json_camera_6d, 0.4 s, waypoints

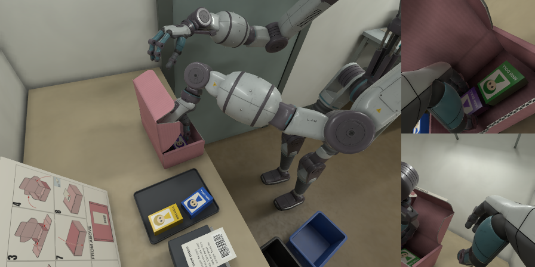R -144 -280 867, -41 91 11, -52 -13 -84, 52, tips 22 22 153, 30 94 154, 5 94 154. L -86 26 827, 12 78 61, 87 -38 31, 46, tips 21 -25 153, 30 -91 154, 6 -92 154. Base. Camera 1474, 7 -66 -75
{"right": {"position": [-0.144, -0.280, 0.867], "rotation": [0.746, 0.404, -0.529, -0.525, -0.132, -0.841], "gripper": 0.052, "thumb": [0.022, 0.022, 0.153], "index": [0.030, 0.094, 0.154], "middle": [0.005, 0.094, 0.154]}, "left": {"position": [-0.086, 0.026, 0.827], "rotation": [-0.480, -0.493, 0.725, 0.868, -0.385, 0.313], "gripper": 0.046, "thumb": [0.021, -0.025, 0.153], "index": [0.030, -0.091, 0.154], "middle": [0.006, -0.092, 0.154]}, "base": [0.000, 0.000, 0.000]}

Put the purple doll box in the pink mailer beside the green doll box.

{"right": {"position": [-0.144, -0.279, 0.867], "rotation": [0.746, 0.404, -0.529, -0.525, -0.132, -0.841], "gripper": 0.052, "thumb": [0.022, 0.021, 0.153], "index": [0.030, 0.094, 0.154], "middle": [0.005, 0.095, 0.154]}, "left": {"position": [-0.085, 0.027, 0.827], "rotation": [-0.480, -0.494, 0.725, 0.868, -0.385, 0.313], "gripper": 0.050, "thumb": [0.021, -0.023, 0.153], "index": [0.030, -0.093, 0.155], "middle": [0.006, -0.093, 0.154]}, "base": [0.000, 0.000, 0.000]}
